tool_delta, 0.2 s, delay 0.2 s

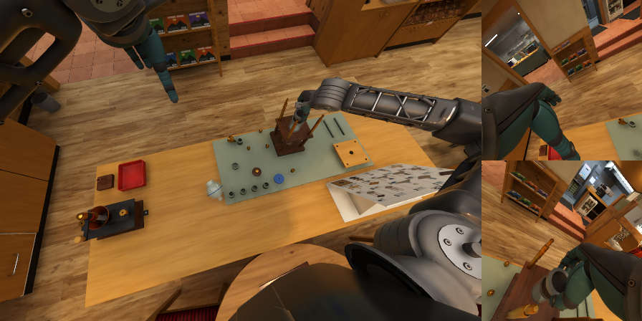R 255 541 443, 7 100 -2, 3 2 100, 51, tips 15 13 124, 24 79 125, 6 79 125, -11 43 55. L -158 232 280, 0 100 0, 52 0 -86, 96, tips 15 12 123, 21 -106 124, 4 -106 125, -13 -107 122. Head -31 67. Camera 796, 0 92 39, 100 0 0

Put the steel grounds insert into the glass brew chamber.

R501500510500500500485t500515498i500492499m501493498r500500500 L500500500
